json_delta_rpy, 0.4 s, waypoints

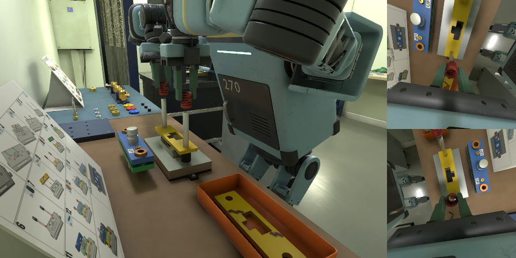R 346 -85 1100, 0 34 -94, 100 -2 0, 28. L 348 86 1099, 0 1 -100, -100 1 0, 28. Base. Camera 598 614 1226, -43 -83 -35, -89 45 1

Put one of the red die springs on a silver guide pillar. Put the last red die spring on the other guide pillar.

{"right": {"position": {"x": 0.3, "y": -0.7, "z": -58.8}, "rotation": {"roll": 0.0, "pitch": 0.0, "yaw": 0.5}, "grip": 0.00}, "left": {"position": {"x": 0.2, "y": -2.3, "z": -59.6}, "rotation": {"roll": -0.8, "pitch": -0.4, "yaw": 0.3}, "grip": 0.00}, "base": {"forward": 0.0, "left": -0.1, "turn_left": 0.0}}
